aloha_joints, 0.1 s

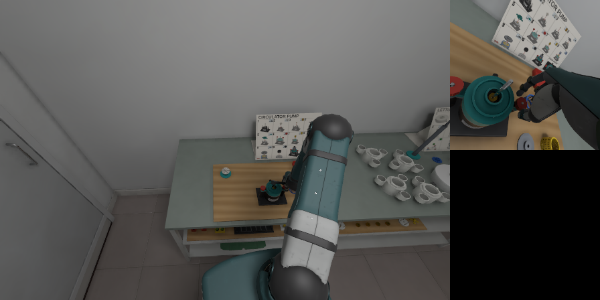R joints 32 57 114 -28 0, 500 -258 868, -1 0 -100, 85 -53 -1, 10, tips 3 29 124, 28 64 125, 7 44 70. Torso joints 787. Camera 18 159 1739, 67 -12 -73, -18 -98 0
[0.560, 1.003, 1.986, -0.487, -0.002, 0.11, 0.003, 0.029, 0.124, 0.028, 0.064, 0.125, 0.007, 0.044, 0.070, 0.787]

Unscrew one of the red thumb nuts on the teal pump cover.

[0.560, 1.003, 1.986, -0.487, -0.002, 0.18, 0.017, 0.025, 0.124, 0.015, 0.067, 0.125, 0.007, 0.044, 0.070, 0.787]
